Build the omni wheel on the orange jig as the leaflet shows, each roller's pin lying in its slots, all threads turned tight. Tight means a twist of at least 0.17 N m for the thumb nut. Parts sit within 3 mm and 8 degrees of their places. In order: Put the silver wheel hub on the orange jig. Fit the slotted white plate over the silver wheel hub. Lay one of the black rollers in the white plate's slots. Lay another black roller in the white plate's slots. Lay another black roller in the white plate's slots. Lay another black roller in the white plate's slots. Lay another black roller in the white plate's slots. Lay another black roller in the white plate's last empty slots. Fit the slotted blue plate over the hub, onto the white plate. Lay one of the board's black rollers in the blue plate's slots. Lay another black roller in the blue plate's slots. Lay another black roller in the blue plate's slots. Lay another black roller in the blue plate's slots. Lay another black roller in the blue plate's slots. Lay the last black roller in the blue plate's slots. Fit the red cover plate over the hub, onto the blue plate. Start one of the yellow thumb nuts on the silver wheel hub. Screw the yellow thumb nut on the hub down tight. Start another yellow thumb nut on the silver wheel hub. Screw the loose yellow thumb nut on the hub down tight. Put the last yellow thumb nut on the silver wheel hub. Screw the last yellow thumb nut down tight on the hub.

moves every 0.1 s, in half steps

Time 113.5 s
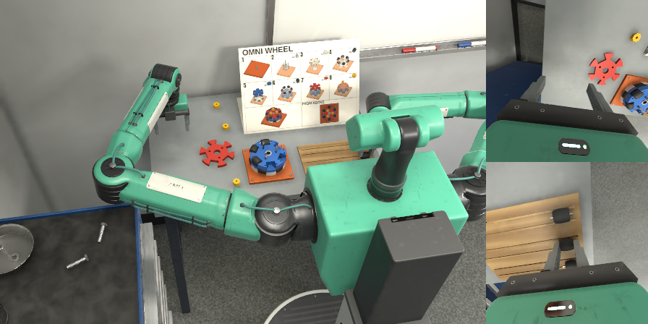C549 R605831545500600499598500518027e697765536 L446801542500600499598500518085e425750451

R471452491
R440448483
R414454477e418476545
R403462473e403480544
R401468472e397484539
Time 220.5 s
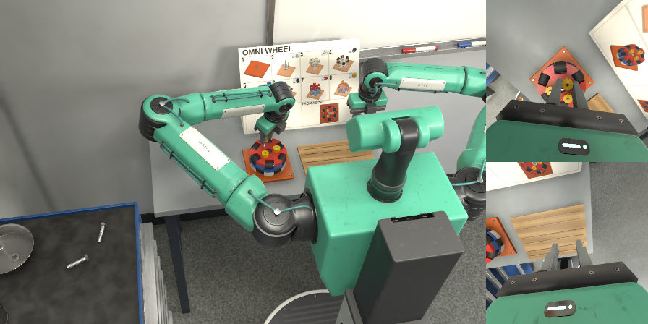C549 R597802550500600500598500518035e690750540 L520811543484598514566500575021e448739493

L498502499
L498506499
L501508498
L501510498
L501510498
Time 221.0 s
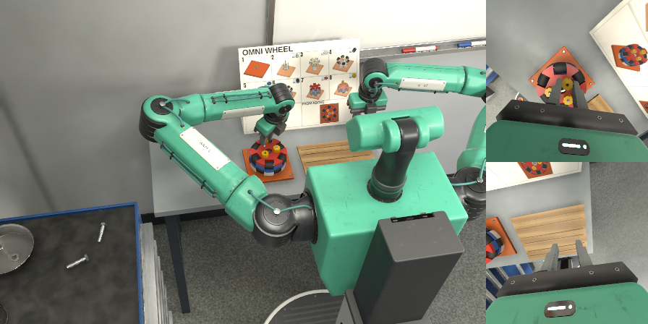C549 R597802550500600500598500518035e690750540 L520812543484598514566500575021e448740494

L501510498
L501510498
L501510498
L501510498
L501508498
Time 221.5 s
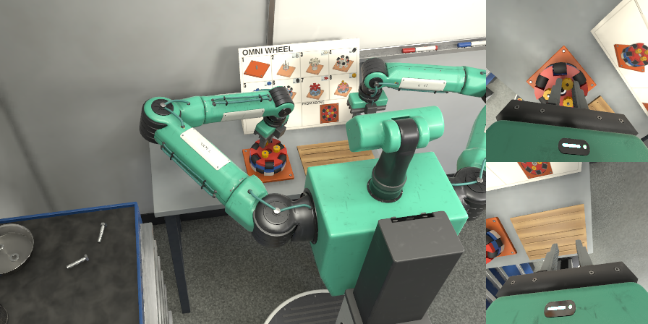C549 R597802550500600500598500518035e690750540 L520816543484598514566500575021e448742494

hold
hold
L501500498500500500510
L501500498500500500509
hold
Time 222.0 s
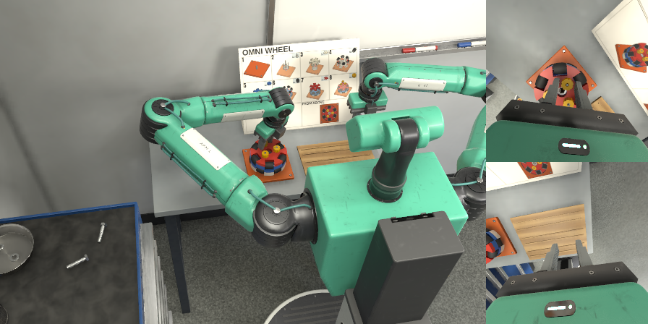C549 R597802550500600500598500518035e690750540 L520816543484598514566500575031e448742494

hold
L501498498501500498500
L501498498493500491500
L499498497485500483500
L498498499482500480500e484510485
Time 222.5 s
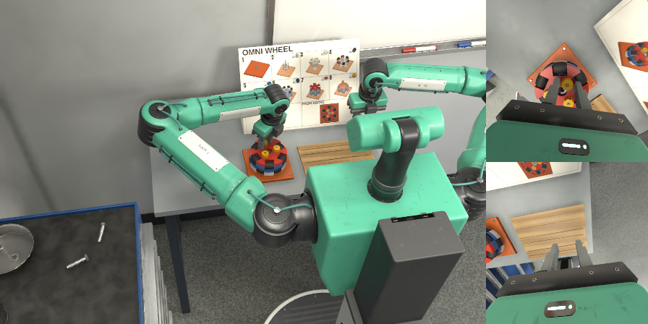C549 R597802550500600500598500518035e690750540 L520817543490599508566500575030e446744493

L498498499483500478500
L500498500
hold
L503498499500500500500
hold
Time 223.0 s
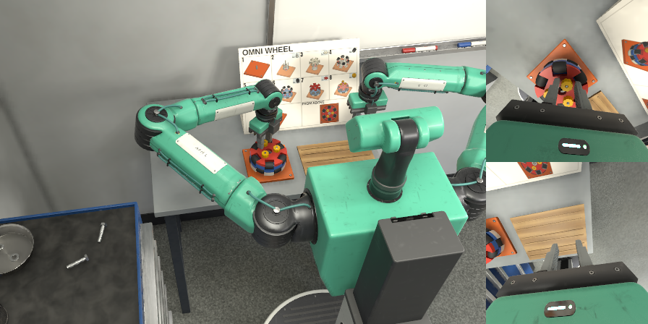C549 R597802550500600500598500518035e690750539 L520816543500600501566500575030e444745491

L501498498500508500479
L499500497500548500500
L501500498500590500500
L501500498500612500500e501506503
L501500498500618500500
